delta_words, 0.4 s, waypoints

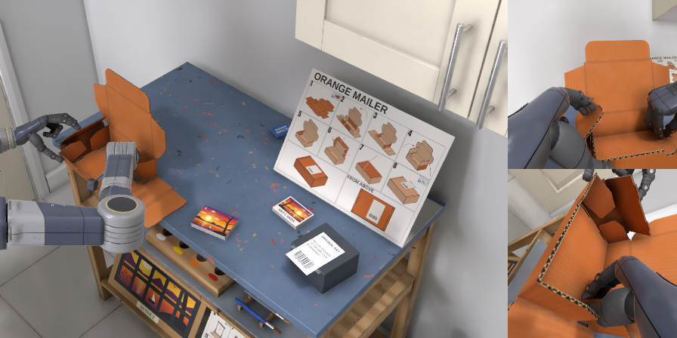R -322 1238 1321, 32 91 26, -59 -2 81, 0, tips 16 37 125, 23 52 126, 6 49 123, -10 43 56, -22 42 51. L -504 1177 1387, 82 57 -4, -44 60 -66, 83, tips 16 4 124, 24 -93 125, 6 -94 126, -10 -40 66, -21 -39 60. Base. Camera 2039, 0 68 74, 100 0 0

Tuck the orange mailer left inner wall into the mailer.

R right 4 down 13 near 1 tipnear 1t500519493i498492497m500498500r499500501l501499501 L right 22 down 7 near 5 tipaway 3 cw 7 tipright 2 close 10t500491501i499501500m500504500r500500497l500499498 B500500500
